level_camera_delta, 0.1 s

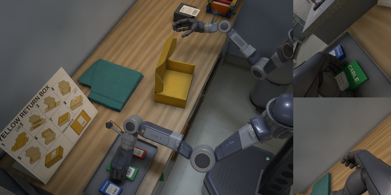R 164 1017 1233, -87 18 -47, -47 0 88, 75, tips 15 2 125, 21 92 126, 4 91 125, -12 92 122, -27 90 109. L -131 1189 522, -1 100 -3, 45 3 89, 55, tips 15 -8 125, 21 -77 126, 4 -77 125, -13 -76 122, -28 -90 109. Base. Camera 2008, -1 79 61, 100 1 0

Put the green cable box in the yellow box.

R500500500500500500501t500500500i500500500m500499500r500500500l499503499 L500500500500500500483t500483499i500508499m500505499r500503499l500500500 B500500500
